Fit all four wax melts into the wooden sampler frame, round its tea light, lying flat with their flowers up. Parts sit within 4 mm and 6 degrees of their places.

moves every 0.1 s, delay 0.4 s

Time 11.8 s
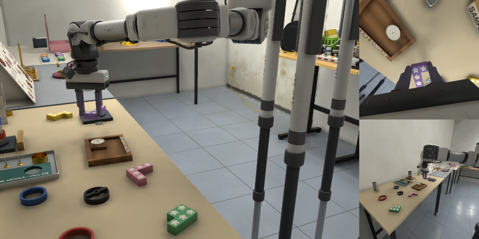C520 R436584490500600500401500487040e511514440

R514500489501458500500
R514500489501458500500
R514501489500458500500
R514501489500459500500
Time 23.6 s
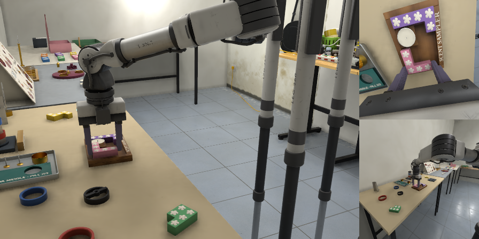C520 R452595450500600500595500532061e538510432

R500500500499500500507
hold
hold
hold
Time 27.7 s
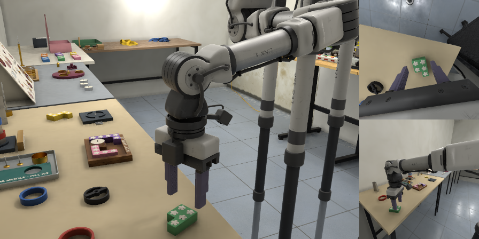C520 R502592389500600500574500433057e579515435

R500504500
hold
hold
R500500500500500500480
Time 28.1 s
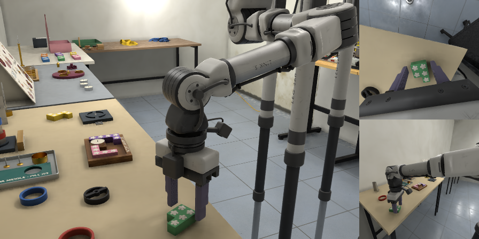C520 R502598389500600500574500433057e579518434

hold
hold
hold
hold
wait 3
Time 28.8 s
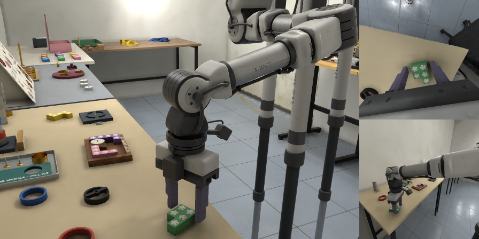C520 R502598389500600500574500433041e579518434

R500493500
R499485501500501500500
R497476504500503500500
R495470509500506499500
R488471520500514499500
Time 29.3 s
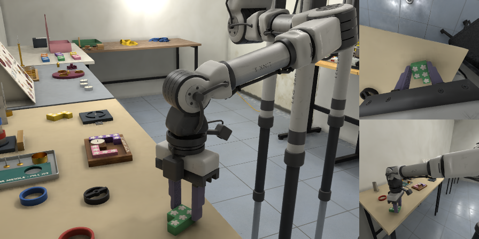C520 R502597389500600500574500433041e579518435

R481477531500524500500
R477487537500530500500
R476495538500532500500
R475499539501533500500
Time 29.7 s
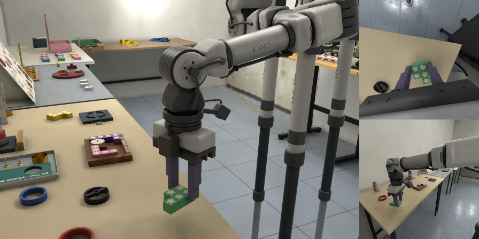C520 R498584396500600500562500422041e579511435

R475500539501533500500
R476500539500532500500
R476500538500532500500
R475500538500533500500
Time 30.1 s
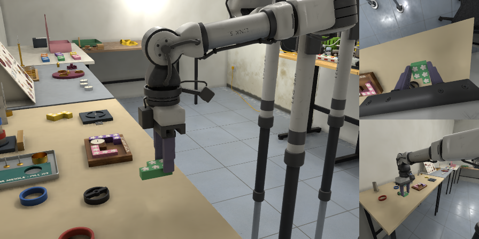C520 R488582412500600500518500402041e576509435

R475500539500533500500
R476500539500533500500e476505496
R476500539501533500500
R476501539501532500500
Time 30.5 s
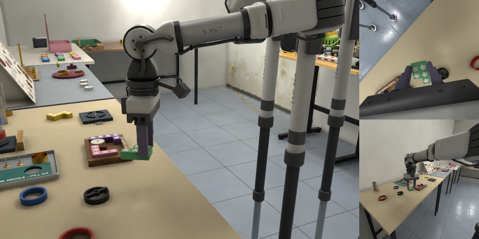C520 R477582429500600500469500405041e568509433

R476501538500532500500
R476502538500532500500
R476504537500530500500
R480509531500522500500
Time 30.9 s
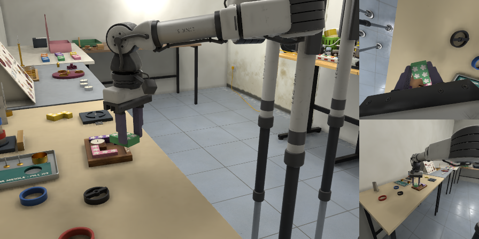C520 R468582444500600500432500427041e557510431

R485514524500514500500
R492515513501507501500
R497513504
R500507500500500500500
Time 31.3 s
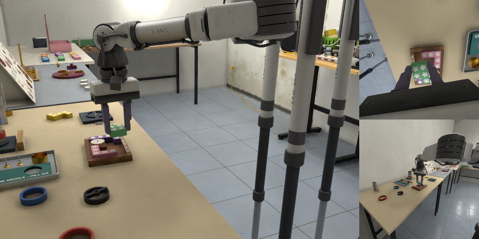C520 R457585461500600500407500464041e544512431

hold
R500500500
hold
hold
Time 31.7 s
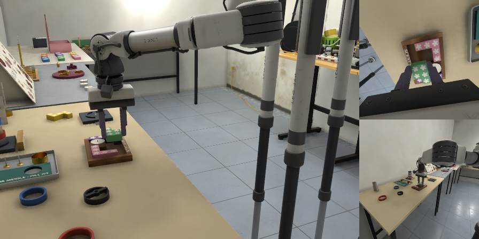C520 R456589463500600500405500468041e540515431

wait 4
R501503498
R501505497
R501506498
R501506499
R500506500
R500505500
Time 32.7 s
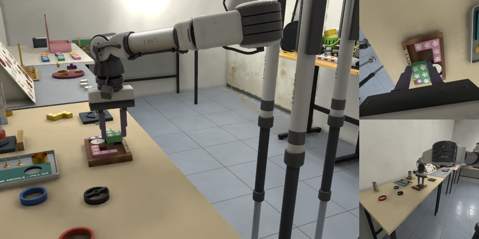C520 R456590463500600500405500468041e541516431

R500505500
R500506500
R500506500
R500504501
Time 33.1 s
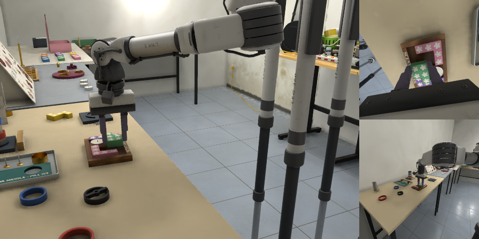C520 R456593462500600500405500468041e540517431

R500502501
hold
hold
R500500500500500500510
